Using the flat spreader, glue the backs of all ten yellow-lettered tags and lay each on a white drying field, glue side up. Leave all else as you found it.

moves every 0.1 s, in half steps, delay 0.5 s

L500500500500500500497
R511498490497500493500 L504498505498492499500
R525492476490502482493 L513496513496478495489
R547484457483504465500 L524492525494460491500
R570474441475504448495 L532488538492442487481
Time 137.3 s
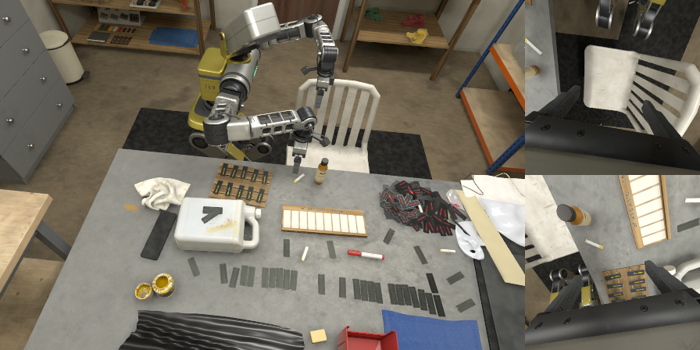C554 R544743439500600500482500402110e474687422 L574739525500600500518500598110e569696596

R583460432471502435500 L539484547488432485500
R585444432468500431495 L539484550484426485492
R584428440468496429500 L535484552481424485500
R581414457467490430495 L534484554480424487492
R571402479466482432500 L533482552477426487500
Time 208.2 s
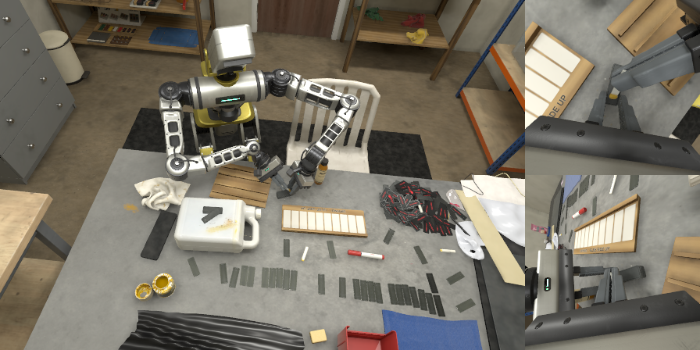C554 R537777429565561456425562475001e434743427 L543786432468594489468500595023e599727499

R464506487
R464506487 L502500501
R464506487
R464506487
R464506487
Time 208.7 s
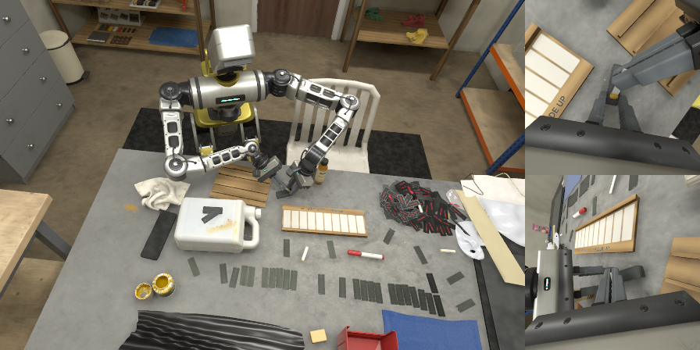C554 R535777429567560456426563475001e432743427 L542786432467594489468500595023e599727499

R466506488
R472506490
R481506492
R497506497e503490497
R510506501
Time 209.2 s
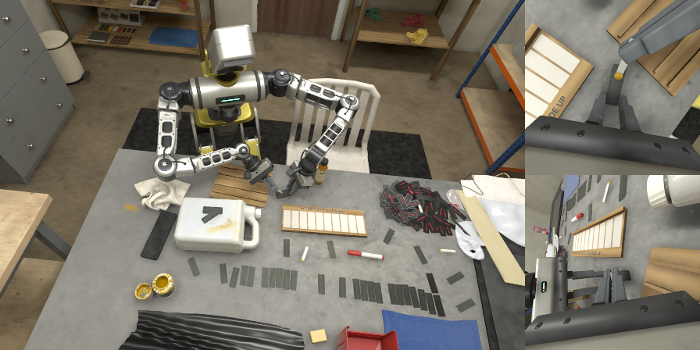C554 R527777426567560457427563475001e423743425 L542786432467594489468500595023e599727499

R522506504 L500502500
R531506509
R534508512
R532508512
R534508512
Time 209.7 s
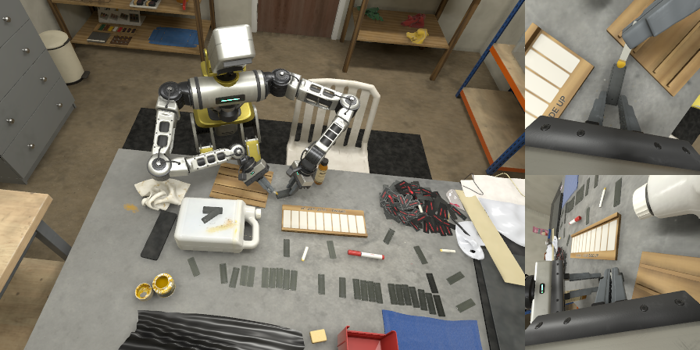C554 R523777425566561456426563475001e418742425 L542786432467594489468500595023e599727499

R536508513e537500503
R534506512
R533506514
R528506510
R519506508
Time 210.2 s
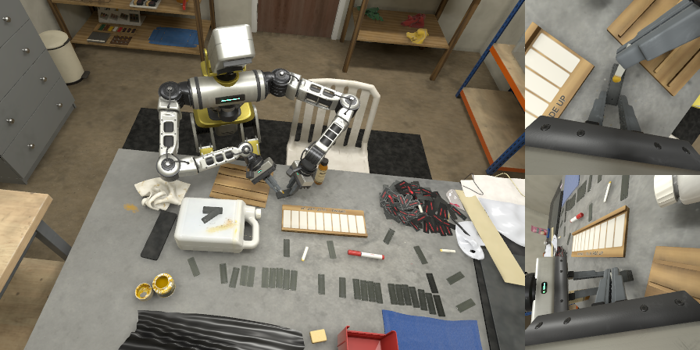C554 R530777427565561455425562475001e426742426 L542786432467594489468500595023e599727499

R501506502
R485506495
R471506491
R464506487
R464506487e465488492
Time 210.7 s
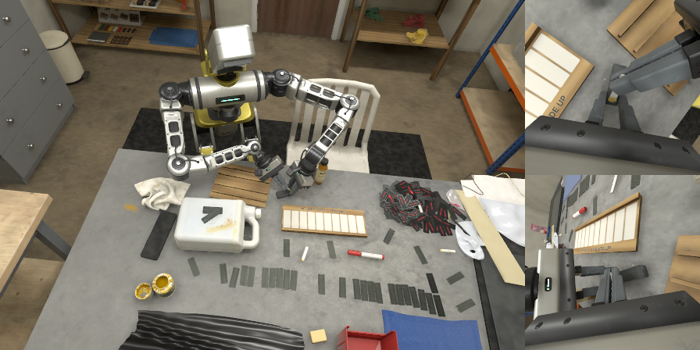C554 R538777429565561456425562475001e435743427 L542786432467594489468500595023e599727499

R464506487e466490494
R462506487e466494496
R464506487
R465506485
R467506486
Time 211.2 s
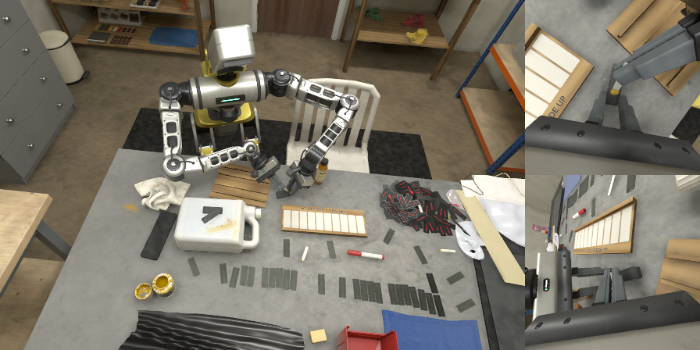C554 R533777428567561456426563475001e430743426 L542786432467594489468500595023e599727499

R472506490
R479506492
hold
hold
hold
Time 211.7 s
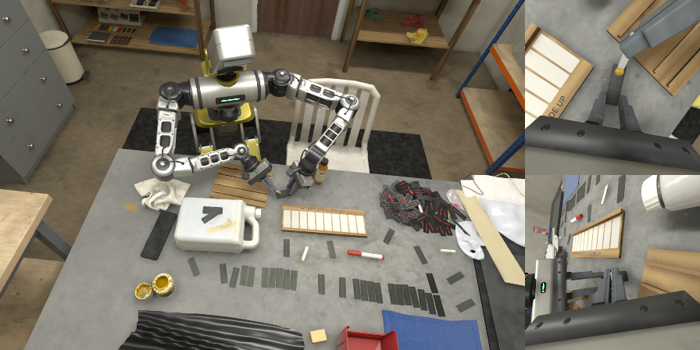C554 R525777426567560457427563475001e421742425 L542786432467594489468500595023e599727499

hold
R502506499
R512506503
R523506507
R533506510
R535506510e537500501
R534506512e537498501
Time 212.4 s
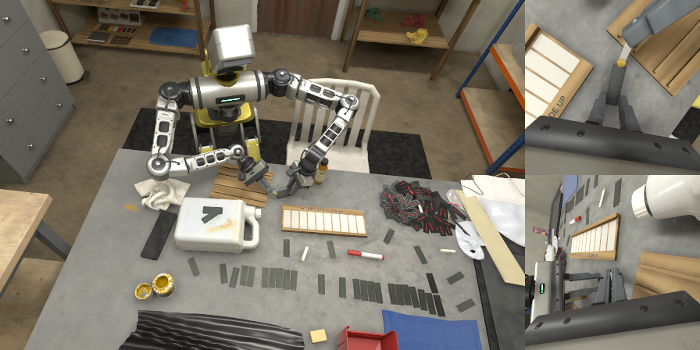C554 R522777425567560456427563475001e417742425 L542786432467594489468500595023e599727499

R534506512
R534506512
R534506512
R534506512
R529506509
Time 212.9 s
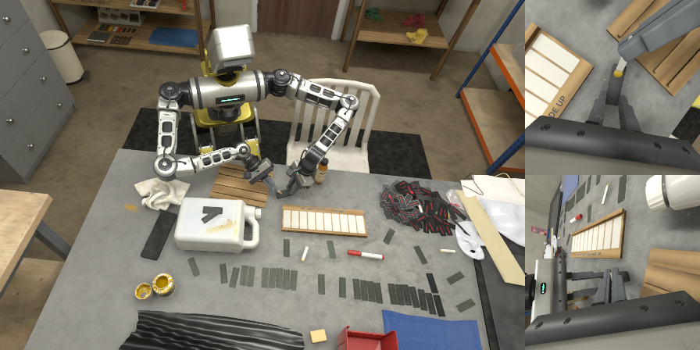C554 R528777426566561456425562475001e424742425 L542786432467594489468500595023e599727499

R519506506
R502506501
R483506495e483494495
R471506491
R464506487
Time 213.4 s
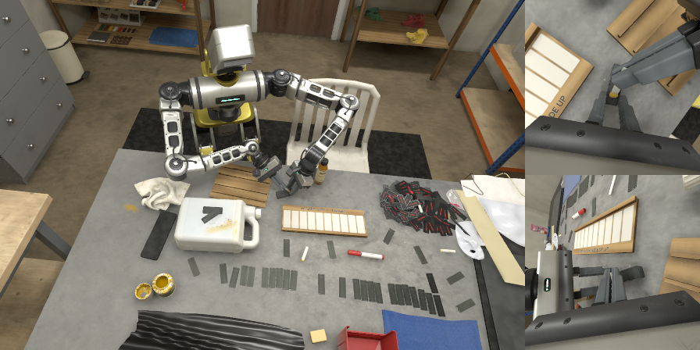C554 R536777429565561456425562475001e433743427 L542786432467594489468500595023e599727499

R463506485
R463504485
R464504487
R464506487
R464506487
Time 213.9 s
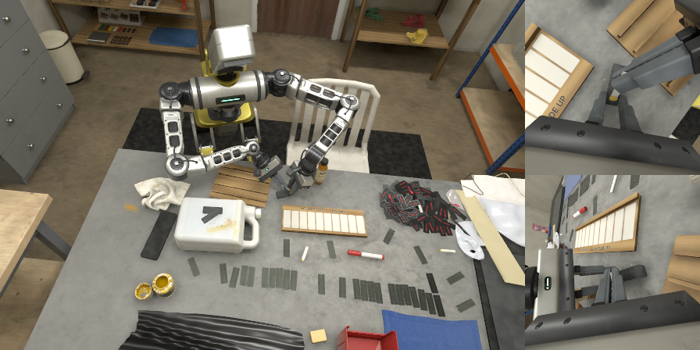C554 R536777429566561456426563475001e432743426 L542786432467594489468500595023e599727499

R467506486e470488497
R472506488
R478506489
R495506496
R510506501
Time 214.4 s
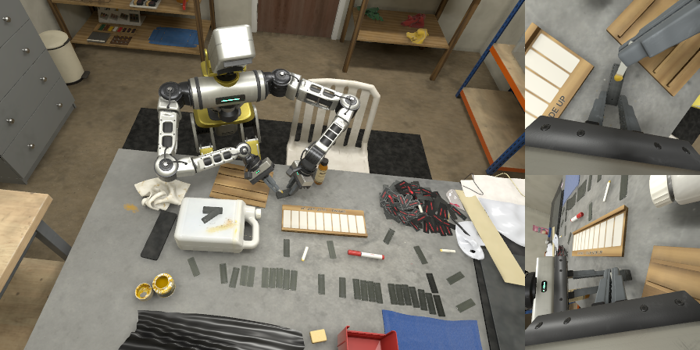C554 R527777427567561457427563475001e423743425 L542786432467594489468500595023e599727499

R524506505
R533506510
R534506512
R534506512
R535506510e537500503
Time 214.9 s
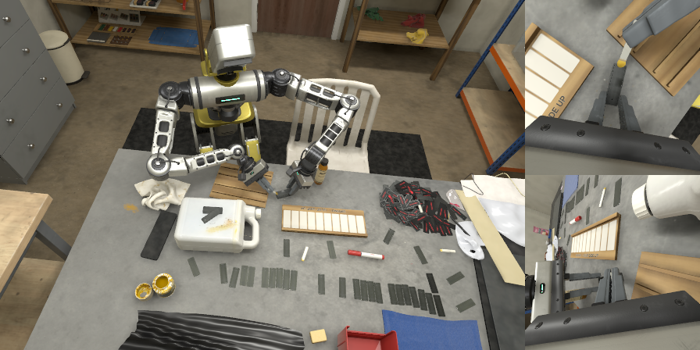C554 R523777425567560456427563475001e418742425 L542786432467594489468500595023e599727499

R535506510e537498503
R532506512e534502504
R534506512e534504506
R529506509
R521506506
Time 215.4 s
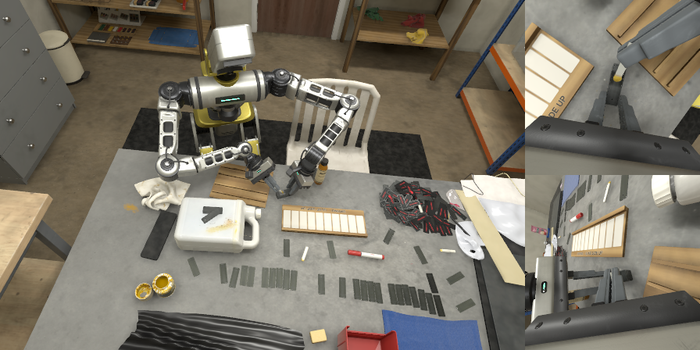C554 R530777427565561456425562475001e426743426 L542786432467594489468500595023e599727499

R502506501
R483506495
R469506491
R464506487
R465506485
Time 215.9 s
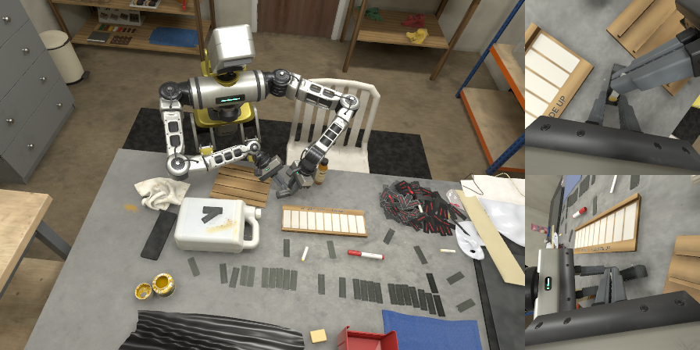C554 R538777430565561456425562475001e435742427 L542786432467594489468500595023e599727499

R465504485e467488492
R462506487
R463506485
R465506485
R467506486
